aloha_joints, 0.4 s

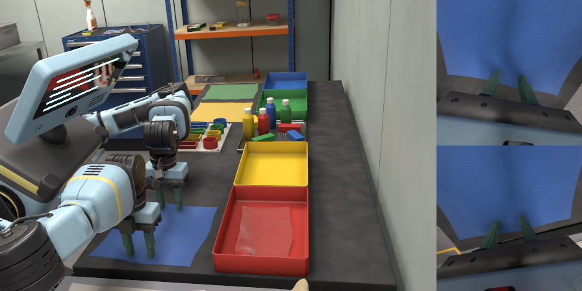R joints 147 44 -95 129 -74 88 2, 406 -158 14, 1 0 -100, 99 -14 1, 41. L joints 141 22 -90 113 103 -91 -7, 431 44 14, 0 1 -100, -99 14 0, 40. Torso joints 224. Base. Camera 732 -951 618, -14 91 -39, 99 12 -8
[2.464, 0.390, -1.564, 1.976, 1.803, -1.580, -0.123, 0.36, 2.563, 0.763, -1.650, 2.244, -1.299, 1.541, 0.036, 0.37, 0.224, 0.000, 0.000, 0.000]

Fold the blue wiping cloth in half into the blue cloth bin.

[2.462, 0.389, -1.566, 1.974, 1.798, -1.578, -0.125, 0.31, 2.559, 0.763, -1.655, 2.249, -1.312, 1.537, 0.040, 0.33, 0.223, 0.000, 0.000, 0.000]
